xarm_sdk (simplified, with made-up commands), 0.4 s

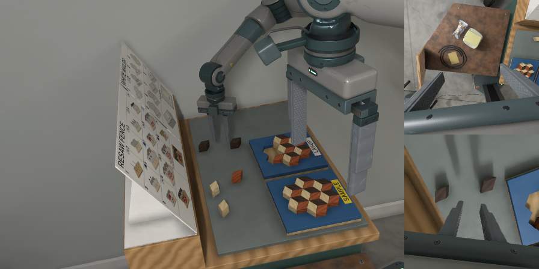R 513 -570 81, -1 1 -100, -72 69 1, 39. L 646 197 550, 0 0 -100, 0 -100 0, 128. Base. Camera 965 610 955, -26 -79 -56, -91 39 -13
right.set_servo_cartesian([512.8, -570.0, 80.7, 179.3, 0.2, -133.6])
right.set_gripper_position(258)
left.set_servo_cartesian([646.3, 197.2, 549.6, -180.0, 0.1, 0.0])
left.set_gripper_position(850)
base.move(0.0, 0.0, 0.0)

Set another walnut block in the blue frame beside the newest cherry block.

right.set_servo_cartesian([563.3, -634.1, 70.8, 180.0, 0.0, -133.0])
left.set_servo_cartesian([646.5, 197.3, 549.4, -180.0, 0.1, 0.0])
